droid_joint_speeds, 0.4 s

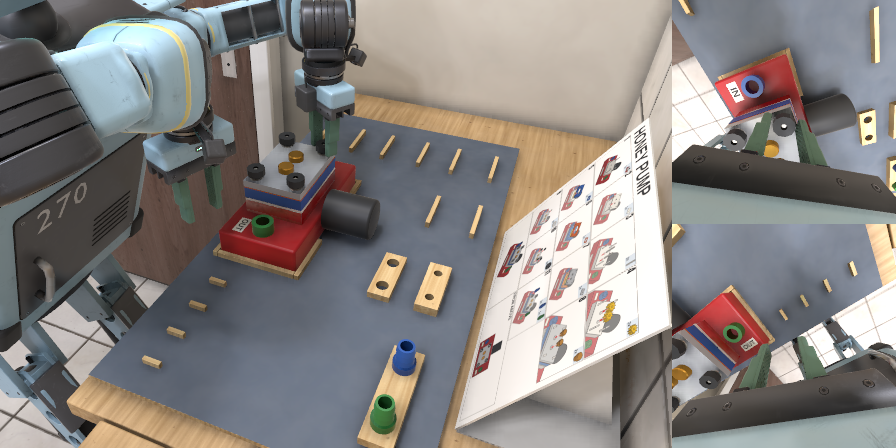R joints 141 4 -96 120 -66 73 131, 266 43 155, 0 0 -100, -35 -94 0, 38. L joints 107 70 -70 133 99 -102 -59, 349 299 141, 0 0 -100, 84 -54 0, 34. Torso joints 447. Base. Camera 678 -472 626, -29 73 -62, 93 38 1

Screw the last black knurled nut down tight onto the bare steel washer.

[0.00, 0.00, 0.00, 0.00, 0.00, 0.00, 0.00, 0.65, 0.09, 0.01, -0.09, 0.00, 0.01, 0.02, 2.07, 0.69, -0.001, 0.000, 0.000, 0.000]
